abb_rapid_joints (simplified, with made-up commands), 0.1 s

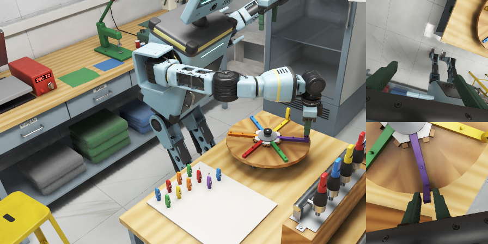R joints 113 5 -95 47 -85 89 19, 627 -72 137, 0 0 -100, -39 92 0, 24. L joints 144 58 -71 124 135 -115 80, 276 256 400, 0 0 -100, 0 -100 0, 110. Torso joints 459. Base. Camera 1044 -1263 1023, -55 62 -56, 78 61 -8
T_ROB_R: MoveAbsJ [112.7,5.5,-94.7,47.5,-84.9,88.8,18.9], v10, fine, tool0;
T_ROB_R: g_MoveTo 23.5;
T_ROB_L: MoveAbsJ [143.8,57.6,-71.3,123.7,135.2,-115.2,80.0], v10, fine, tool0;
T_ROB_L: g_MoveTo 110.0;
Set_torso [459.0];
Set_base [0.0,0.0,0.0];

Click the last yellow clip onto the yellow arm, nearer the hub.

T_ROB_R: MoveAbsJ [115.4,5.7,-93.7,47.6,-83.8,91.5,19.0], v150, fine, tool0;
T_ROB_L: MoveAbsJ [143.7,57.6,-71.3,123.8,135.2,-115.1,80.0], v10, fine, tool0;
Set_base [0.1,-0.2,0.0];
